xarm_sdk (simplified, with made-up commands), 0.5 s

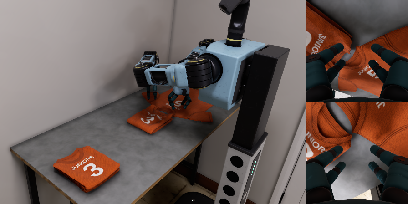R 301 -54 96, 9 -6 -99, -61 -79 -1, 50, tips 19 -34 131, 19 32 131, -19 32 131, -19 -32 131. L 481 -53 96, -10 -5 -99, 62 -79 -2, 50, tips 19 34 130, 19 -32 131, -19 -32 131, -19 33 131. Base. Camera -327 1063 747, 52 -73 -45, -79 -61 8
right.set_servo_cartesian([301.0, -54.0, 95.9, -179.3, -6.2, -37.6])
right.set_gripper_position(379)
right.move_thumb(18.5, -33.8, 130.7)
right.move_index(18.6, 32.1, 130.7)
right.move_middle(-18.6, 32.2, 130.7)
right.move_ring(-18.6, -32.2, 130.6)
left.set_servo_cartesian([480.6, -52.6, 95.8, -178.8, 6.2, 38.2])
left.set_gripper_position(379)
left.move_thumb(18.6, 33.7, 130.3)
left.move_index(18.6, -32.3, 130.7)
left.move_middle(-18.6, -32.3, 130.7)
left.move_ring(-18.6, 32.6, 130.6)
base.move(0.0, 0.0, 0.0)

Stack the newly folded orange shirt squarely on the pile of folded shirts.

right.set_servo_cartesian([304.4, -31.2, 93.5, -174.2, -5.1, -58.1])
right.set_gripper_position(327)
right.move_thumb(18.5, -32.0, 130.5)
right.move_index(18.6, 29.8, 130.3)
right.move_middle(-18.6, 29.8, 130.3)
right.move_ring(-18.6, -29.8, 130.2)
left.set_servo_cartesian([479.1, -29.3, 93.0, -173.6, 5.1, 58.6])
left.set_gripper_position(324)
left.move_thumb(18.6, 31.7, 130.6)
left.move_index(18.6, -29.5, 130.3)
left.move_middle(-18.6, -29.5, 130.3)
left.move_ring(-18.6, 29.8, 130.5)
base.move(0.0, 0.1, 0.0)
